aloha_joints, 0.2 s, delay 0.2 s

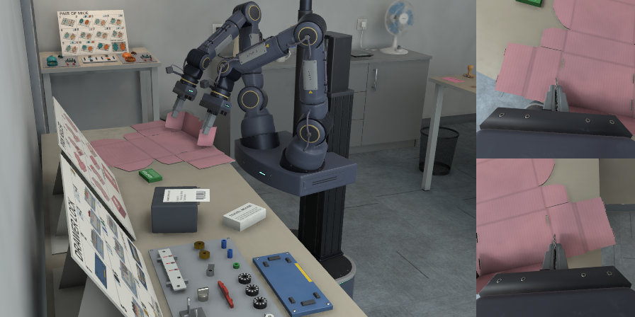R joints 41 -6 51 125 -32 38 34, 404 -211 69, 47 -1 -89, -9 -100 -3, 2. L joints -52 18 -7 115 -45 51 81, 397 25 69, 47 5 -88, 17 -99 3, 2. Torso joints 353. Base. Camera 1227 1650 659, -48 -80 -35, -86 51 1
[-0.899, 0.317, -0.118, 2.011, -0.784, 0.888, 1.407, 0.02, 0.715, -0.098, 0.896, 2.181, -0.564, 0.660, 0.593, 0.02, 0.353, 0.000, 0.000, 0.000]

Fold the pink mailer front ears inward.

[-0.767, 0.311, 0.033, 2.017, -0.728, 0.778, 0.640, 0.00, 0.558, -0.082, 0.755, 2.187, -0.359, 0.640, -0.288, 0.00, 0.353, 0.000, 0.000, 0.000]
